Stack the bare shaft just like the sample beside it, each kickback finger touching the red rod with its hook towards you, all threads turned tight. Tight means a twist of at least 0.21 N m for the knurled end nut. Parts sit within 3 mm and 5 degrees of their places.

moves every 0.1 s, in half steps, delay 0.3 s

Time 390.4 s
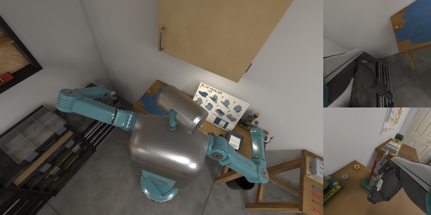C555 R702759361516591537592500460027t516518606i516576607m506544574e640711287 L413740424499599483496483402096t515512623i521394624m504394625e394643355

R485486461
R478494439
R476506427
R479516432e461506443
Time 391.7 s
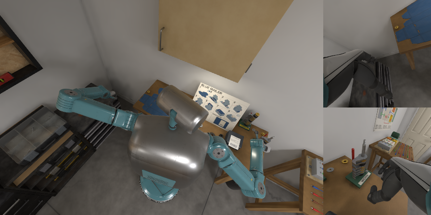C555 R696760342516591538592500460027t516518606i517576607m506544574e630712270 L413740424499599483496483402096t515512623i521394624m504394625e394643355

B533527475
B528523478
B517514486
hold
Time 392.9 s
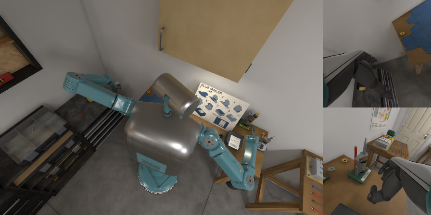C555 R691760345519591536588500453027t516518606i517576607m506544574e618712279 L416740452497599483487483402096t515512623i521394624m504394625e391643384

R477508409501518498500e443506453
R459512395501522498500e425506446
R437518400501524498500e410512449
R416522416500526500500e403514457
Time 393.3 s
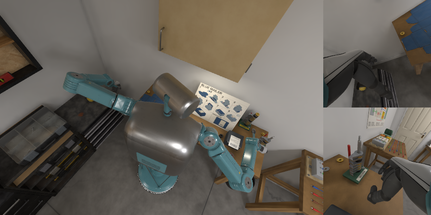C555 R690761339521591535586500449027t516518606i517576607m506544574e615713276 L416740452497599483487483402096t515512623i521394624m504394625e391643384

R398526448500526500500e406520473
R387530483500524500500e412530490
R387532521500524500500e429546514
R393532552501524498500e450560539
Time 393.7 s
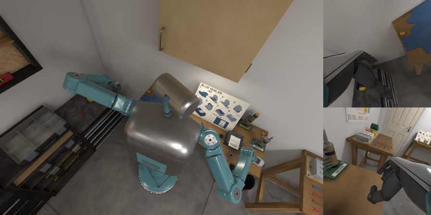C555 R677764318527591532576500435027t516518606i517576607m506544574e596715265 L416740452497599483487483402096t515512623i521394624m504394625e391643384

R404532579501524498500e471574564
R417530595500524500500e486582587
R431526606500524500500e496582606
R444522607500524500500e491578619
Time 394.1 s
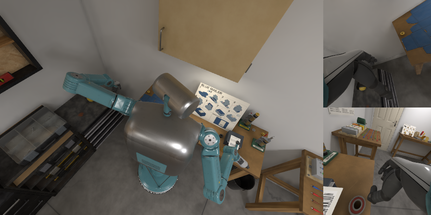C555 R654771320534590527562500422027t516518606i517576607m506544574e580724267 L416740452497599483487483402096t515512623i521394624m504394625e391643384

R459516591502518501500e488558606
R473512568502512501500
R486508540500508500500
R495504519
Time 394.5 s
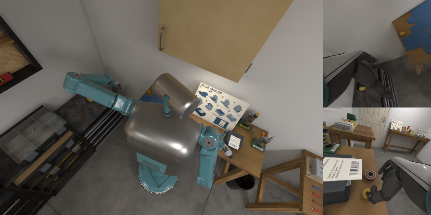C555 R638776340539590520547499412027t516518606i517576607m506544574e577741288 L416740452497599483487483402096t515512623i521394624m504394625e391643384

hold
R499500502
hold
hold
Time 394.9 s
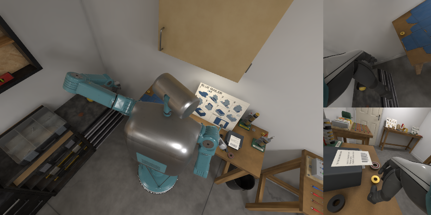C555 R635778350540590518541500409027t516518606i517576607m506544574e576746300 L416740452497599483487483402096t515512623i521394624m504394625e391643384

hold
R509516486
R516530474
R516536471
R512536476
R507534488
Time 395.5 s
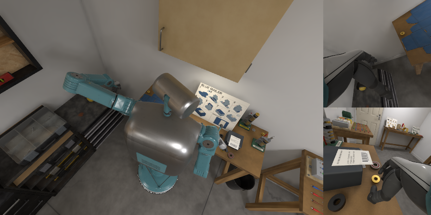C555 R635779350540590518541500409027t516518606i517576607m506544574e575746299 L416740452497599483487483402096t515512623i521394624m504394625e391643384

R504528495e504498495
hold
R498504499t501500500
hold
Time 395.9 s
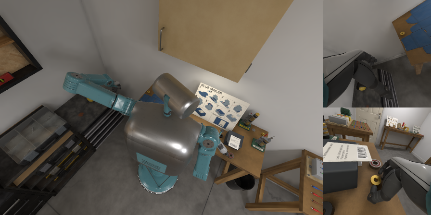C555 R638787345540590518541500409027t516518606i517576607m506544574e574745296 L416740452497599483487483402096t515512623i521394624m504394625e391643384

hold
R500504500t500502500i500498500
Rt500505500i500495500
hold
Ri500496501
Ri500496501
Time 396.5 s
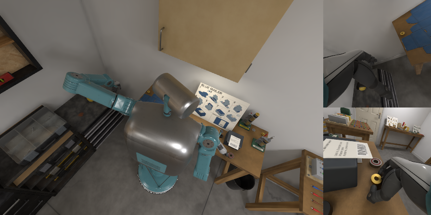C555 R638789345540590518541500409026t518518606i517575607m506544574e575745295 L416740452497599483487483402096t515512623i521394624m504394625e391643384

Ri500496501
Rt499497500i501495500
Ri500498500
Rt499504500i500497499m500500499
Rt500509498i501494497m500500497
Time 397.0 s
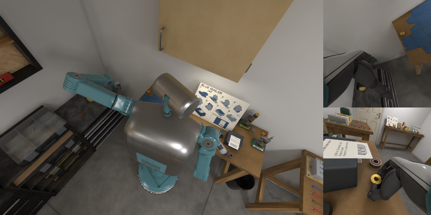C555 R638788345540590518541500409019t518522606i517568608m506544574e575745295 L416740452497599483487483402096t515512623i521394624m504394625e391643384

Rt500513497i502490496
Rm500500497
Rt500512497i502489496m500500497
Ri502488495m500500497
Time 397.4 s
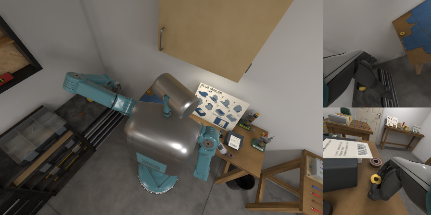C555 R638789345540590518541500409017t518523606i517566607m506544572e575745295 L416740452497599483487483402096t515512623i521394624m504394625e391643384

Rm500500497
Rm500500497
hold
Rm500500497
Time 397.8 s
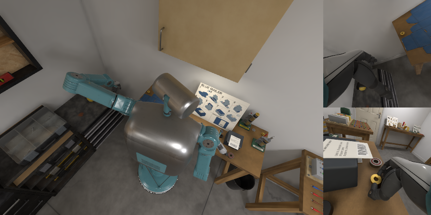C555 R638788345540590518541500409016t518524607i518567608m507544568e575745295 L416740452497599483487483402096t515512623i521394624m504394625e391643384

hold
Rm500500497
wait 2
R500496497
R501486496
R503472487500496500500t500509496i501490495m500501499
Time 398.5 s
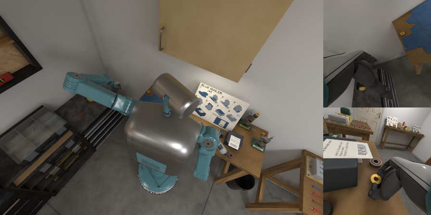C555 R638788345540590518541500409016t518525607i518567608m507544563e575745295 L416740452497599483487483402096t515512623i521394624m504394625e391643384

R507458475500490500500t501505497i501493497
R519438458500482500500t500504498i501494498
R532418448500476500500e525454422
R546408450500472500500e538446422
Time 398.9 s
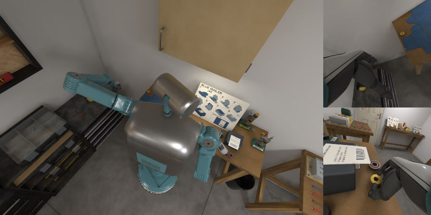C555 R638784343539590519543500410016t517525607i517567608m507545562e575744293 L416740452497599483487483402096t515512623i521394624m504394625e391643384

R560406458500472500500e543444435
R574410470500472500500e549448452
R582414479500472500500e555452465
R588420490498472499500e560456477
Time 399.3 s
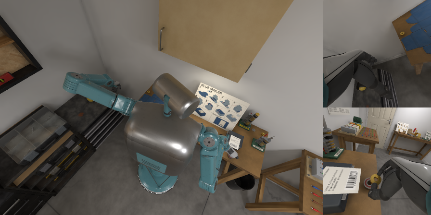C555 R646767333535590526559500419017t517525607i517567608m507545562e579735279 L416740452497599483487483402096t515512623i521394624m504394625e391643384

R595426497498472499500e564460488
R600432504500472500500i501493497e568462499
R603438509501472498500e570462506
R607446518501472498500t500506498i501492497
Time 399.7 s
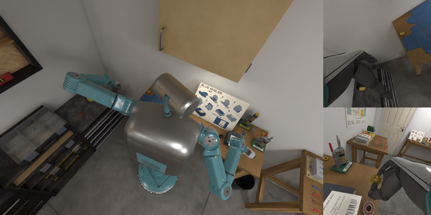C555 R664749329529590532575500433017t517525607i517567608m507545562e591724271 L416740452497599483487483402096t515512623i521394624m504394625e391643384

R609454524500472500500t500507497i501491496
R611466534501472498500t501508497i502490496
R611478541500472497500t501509496i502489495e575454538
R603496548498472499500t500511495i502488494e571450543
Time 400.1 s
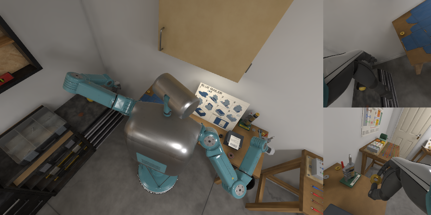C555 R686736332521590538587501451017t517525607i517567608m507545562e607716272 L416740452497599483487483402096t515512623i521394624m504394625e391643384

R593510550500474500500e565452547
R570520544501480498500e548466542
R546524532500488497500e530476530
R523520519500494497500
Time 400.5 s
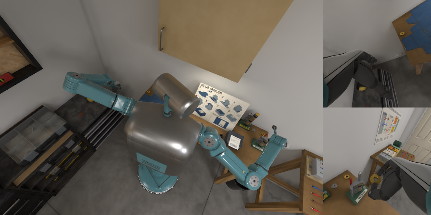C555 R709732342512590542596501471016t517525607i517567608m507545562e624706280 L416740452497599483487483402096t515512623i521394624m504394625e391643384

R509512508
R503508503500498500500t501509496i502489495
Rt500505497i501493497
Rt500504498i501494498
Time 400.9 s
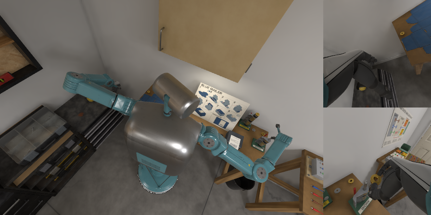C555 R718736349509590543598500479016t517525607i517567608m507545562e632699287 L416740452497599483487483402096t515512623i521394624m504394625e391643384

hold
hold
hold
R501508521
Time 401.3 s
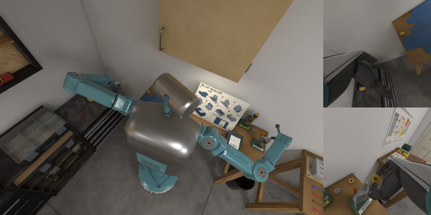C555 R718736349508590543598500480017t517525607i517567608m507545562e632699288 L416740452497599483487483402096t515512623i521394624m504394625e391643384

R502516538
R502522533
R502528517
R501528506
R500526500
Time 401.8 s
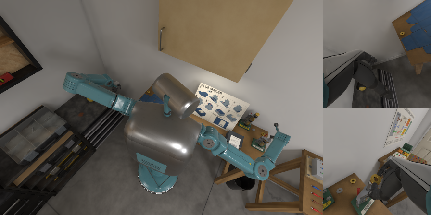C555 R718738353508590543598500480017t517525607i517567608m507545562e633698290 L416740452497599483487483402096t515512623i521394624m504394625e391643384

R500524500
R500526500e500500500
R500536500
R498546499
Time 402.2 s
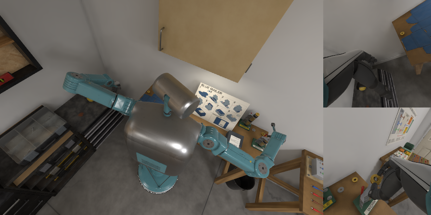C555 R718744355508590543598500480017t517525607i517567608m507545562e634699292 L416740452497599483487483402096t515512623i521394624m504394625e391643384

R500544500
R500536500
R500520500
hold
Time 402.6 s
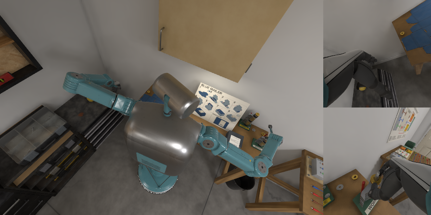C555 R718752355508590543598500480017t517525607i517567608m507545562e634700292 L416740452497599483487483402096t515512623i521394624m504394625e391643384

hold
hold
Rt500502499i500497499
Rt501500500i500499500
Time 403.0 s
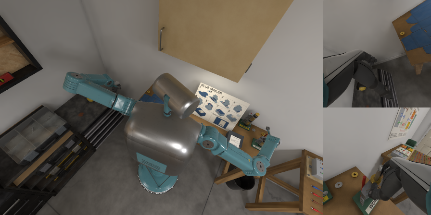C555 R718757355508590543598500480016t517525607i517567608m507545562e634702294 L416740452497599483487483402096t515512623i521394624m504394625e391643384

Rt500499500i500501500
Rt500498500i500502500
Rt499497500i500502499
Rt499496500i500503499
Rt499495500i499506500m500499504
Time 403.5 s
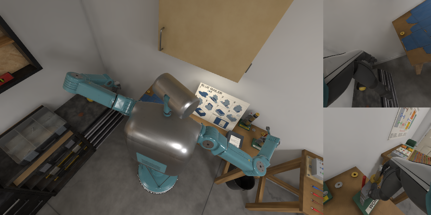C555 R718756355508590543598500480017t518524607i517568609m507545562e634702294 L416740452497599483487483402096t515512623i521394624m504394625e391643384

Ri499505500m500498507
Rm500498508
Rm500500507
Rm500501505
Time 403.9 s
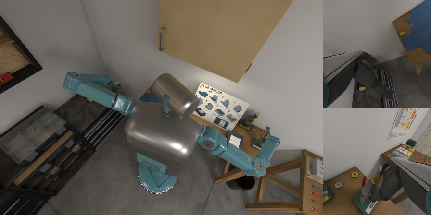C555 R718756355508590543598500480024t517520607i517572608m507545563e634702294 L416740452497599483487483402096t515512623i521394624m504394625e391643384

hold
R496494489m500500502
R492484468
R482480462500496500500
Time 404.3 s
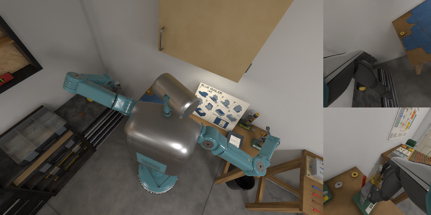C555 R718756355508590543598500480027t517518607i516575608m507543572e634702294 L416740452497599483487483402096t515512623i521394624m504394625e391643384

R465484474500488500500
R441490490500476500500
R413494502500462500500
R395496512498452499500e456500443
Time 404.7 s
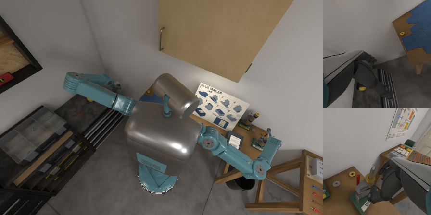C555 R716754350508590543598500481027t517518607i516575608m507543574e631702288 L416740452497599483487483402096t515512623i521394624m504394625e391643384

R387498521497448500500
R385504530499446502500
R386508539500446503500e471506476
R388510545499446502500e476516488
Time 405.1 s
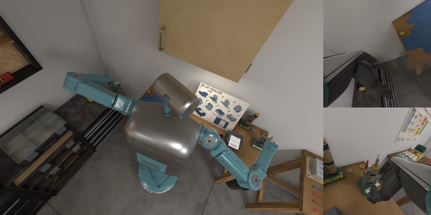C555 R699752350498590543600499507027t517518607i516575608m507543574e622704277 L416740452497599483487483402096t515512623i521394624m504394625e391643384

R391514551499446502500e490510497
R390520555499446502500e504496501
R394524558500444500500
R395526559500444500500
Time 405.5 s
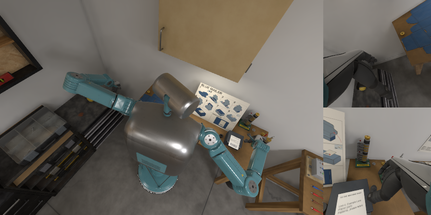C555 R674753357482591537590499544027t517518607i516575608m507543574e615705271 L416740452497599483487483402096t515512623i521394624m504394625e391643384

R397530560499446502500
R397534563500446500500
R398536561502446501500
R399538560500446500500
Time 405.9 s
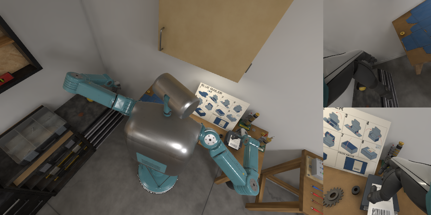C555 R651758368470592526565500576027t517518607i516575608m507543574e618704273 L416740452497599483487483402096t515512623i521394624m504394625e391643384

R403542555500448500500
R407544551500450500500
R408546549500450500500
R415542544501454498500
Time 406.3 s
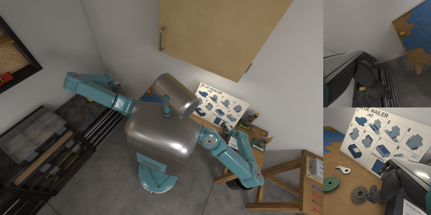C555 R628765381462592512530500595027t517518607i516575608m507543574e627703283 L416740452497599483487483402096t515512623i521394624m504394625e391643384

R434532534501464498500
R457522521500478500500
R477512512500488500500
R489506504500494500500
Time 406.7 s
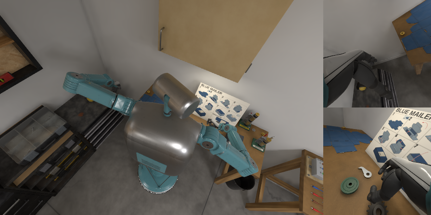C555 R609775390461592498495500600027t517518607i516575608m507543574e629714298 L416740452497599483487483402096t515512623i521394624m504394625e391643384

hold
hold
hold
hold
